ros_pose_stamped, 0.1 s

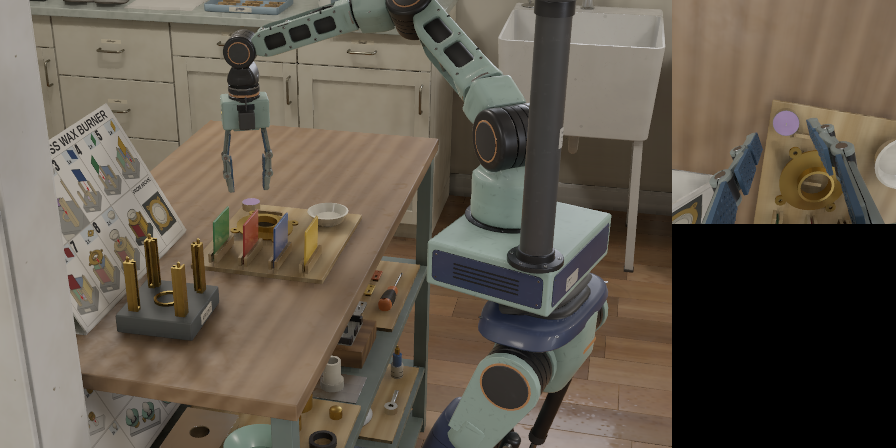R 629 -23 77, 0 1 -100, -73 -69 0, 60. Base. Camera -626 1504 882, 51 -75 -42, -83 -56 -1
pose: {position: {x: 0.6290, y: -0.0228, z: 0.0772}, orientation: {x: -0.918, y: 0.396, z: 0.001, w: 0.003}}
gripper: {position: 0.0600}
base: {forward: 0.0000, left: 0.0000, turn_left: 0.000}

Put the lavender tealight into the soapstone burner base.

pose: {position: {x: 0.6294, y: -0.0237, z: 0.0712}, orientation: {x: -0.916, y: 0.400, z: 0.001, w: 0.003}}
base: {forward: -0.0001, left: -0.0002, turn_left: 0.000}
